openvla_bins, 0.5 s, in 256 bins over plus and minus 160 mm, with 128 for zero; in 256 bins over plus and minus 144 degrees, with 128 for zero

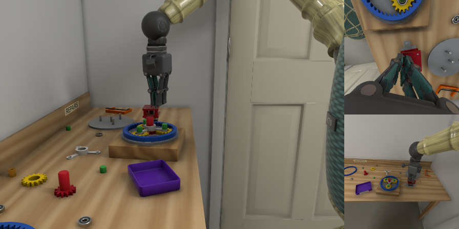R -44 -49 960, 2 96 30, -87 -12 47, 6. Camera 295, 0 -97 -25

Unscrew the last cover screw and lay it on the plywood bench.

152 115 152 128 167 138 0
